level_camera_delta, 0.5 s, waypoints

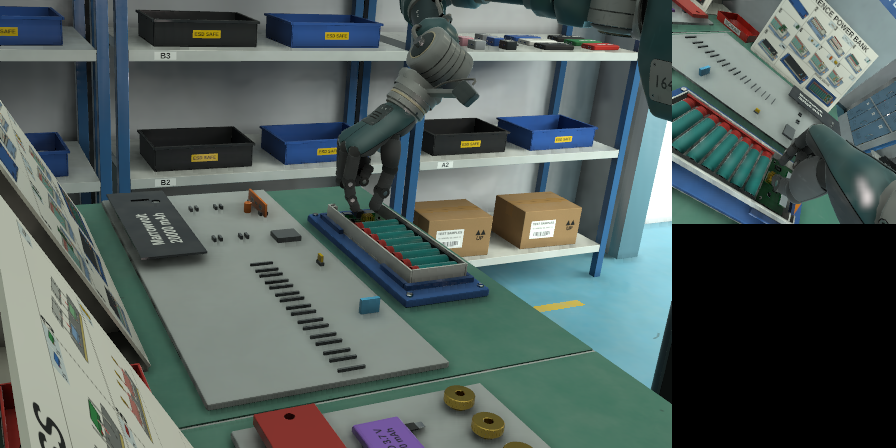R 68 364 1077, -1 100 -2, -91 -1 -42, 6, tips 15 32 125, 15 63 126, 6 44 74, -10 40 66, -21 39 60. Base. Camera 419, 3 35 94, 100 -7 0

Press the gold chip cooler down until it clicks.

R492517499501500500498t500500500i500498500m500500500r500500499l500500500 B500500500
